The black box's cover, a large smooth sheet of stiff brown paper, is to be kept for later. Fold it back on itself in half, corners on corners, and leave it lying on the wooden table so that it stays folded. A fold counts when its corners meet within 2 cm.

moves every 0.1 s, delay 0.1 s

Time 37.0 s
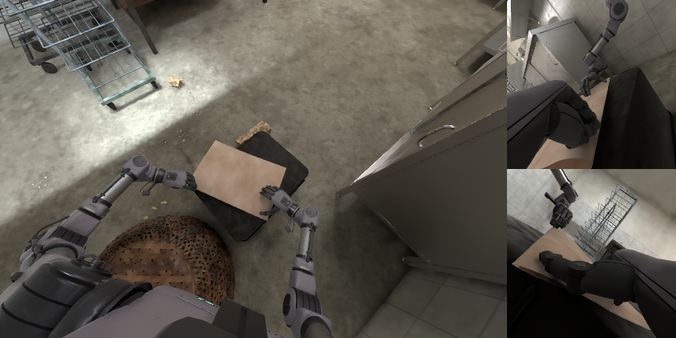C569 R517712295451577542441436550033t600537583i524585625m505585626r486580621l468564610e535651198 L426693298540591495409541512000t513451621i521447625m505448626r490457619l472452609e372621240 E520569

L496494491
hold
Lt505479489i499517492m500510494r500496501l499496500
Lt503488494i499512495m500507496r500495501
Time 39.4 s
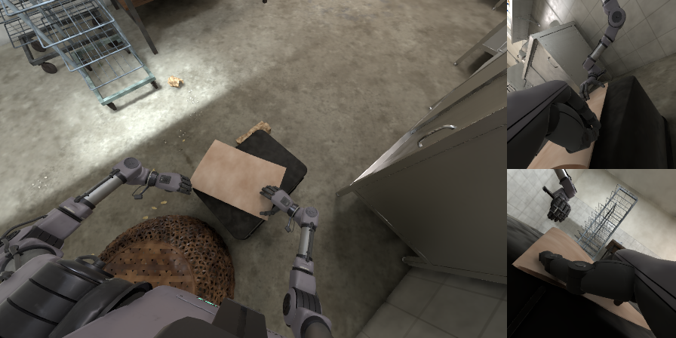C569 R517712295451577542441436550033t600537583i524585625m505585625r486580621l468564610e535651198 L424690295541591495410541512000t514457622i521447626m505449626r489450621l471448609e365611239 E520569

Li500502499m500501499
hold
hold
hold
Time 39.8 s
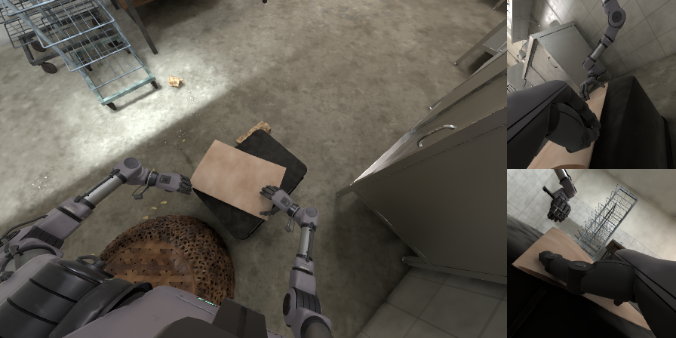C569 R517712295451577542441436550033t600537583i524585625m505585625r486580621l468564610e535651198 L424690295541591495410541512000t514457622i521448626m505449626r489450621l471448609e365611239 E520569

hold
Lm500502499
hold
hold
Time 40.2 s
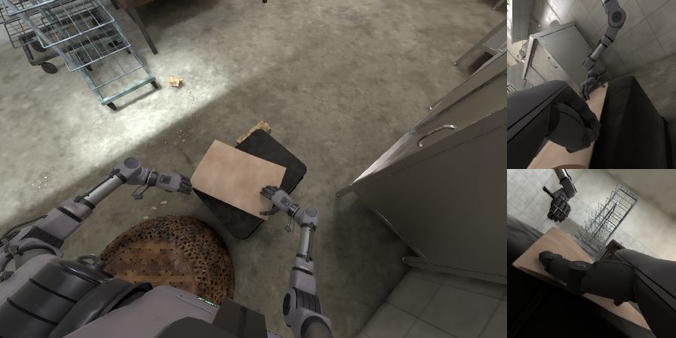C569 R517712295451577542441436550033t600537583i524585625m505585625r486580621l468564610e535651198 L424690295541591495410541512000t514457622i521448626m505449626r489450621l471448609e365611239 E520569

hold
hold
hold
hold
